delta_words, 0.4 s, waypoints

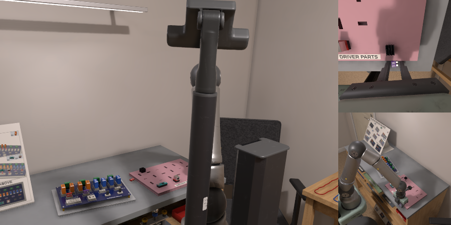R 184 612 1236, 0 100 -1, 73 1 69, 28. Base. Camera 625, 1 25 97, 100 -4 0

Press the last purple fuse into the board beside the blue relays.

R right 0 tipaway 0 close 28 B500500500
